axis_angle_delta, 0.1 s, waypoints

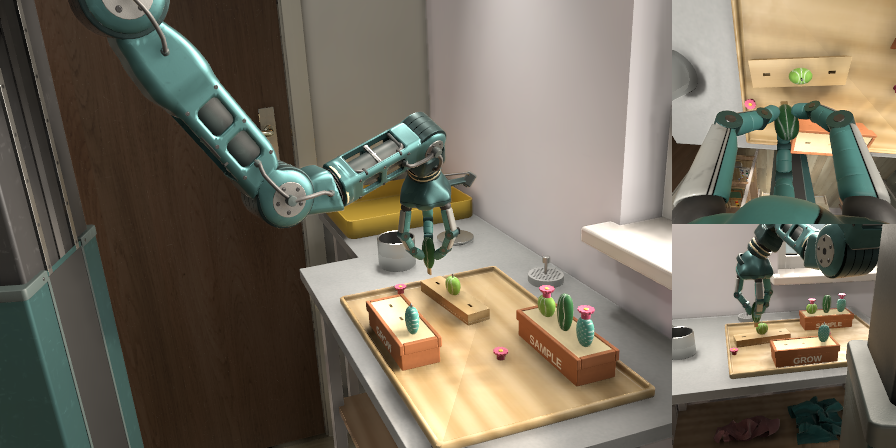R 467 295 117, 1 1 -100, -12 -99 -1, 17, tips 0 -15 151, 17 10 152, -14 8 152. Base. Camera 374 -842 595, -6 94 -34, 100 3 -9

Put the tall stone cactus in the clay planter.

position: -4.1 -8.6 0.5; rotation: -0.08 0.15 -0.98 3.4; gripper: 0.3; thumb: 0.0 2.3 -1.3; index: -3.0 -1.8 -2.2; middle: 3.0 -1.7 -2.2
base: 0.0 0.0 0.0
